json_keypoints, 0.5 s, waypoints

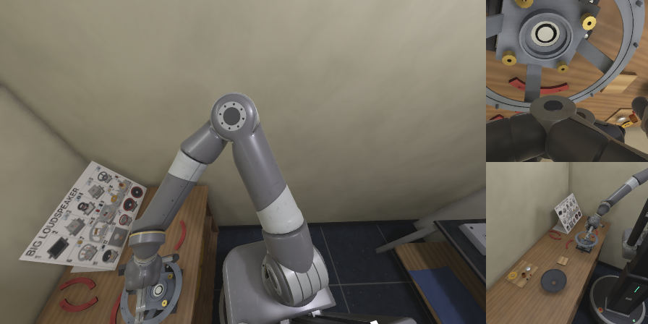R 122 475 150, -35 39 -85, -93 -23 28, 29, tips 0 30 127, 30 -53 60, 0 83 179, -30 -54 58. Base. Camera 17 140 865, 64 -13 -76, -20 -98 0
{"arm": {"points": [164.5, 428.6, 252.3, 145.1, 480.8, 143.2, 99.4, 469.6, 157.0], "thumb": [0.0, 30.5, 126.7], "index": [30.3, -53.2, 60.5], "middle": [0.0, 82.8, 178.9], "ring": [-30.3, -54.5, 57.9]}, "base": [0.0, 0.0, 0.000]}

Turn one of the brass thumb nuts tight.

{"arm": {"points": [152.9, 462.1, 279.3, 166.6, 453.6, 157.4, 113.3, 450.4, 163.5], "thumb": [0.0, 29.5, 123.5], "index": [30.3, -52.2, 60.3], "middle": [0.0, 86.6, 177.9], "ring": [-30.3, -53.7, 57.5]}, "base": [0.1, 0.0, 0.000]}
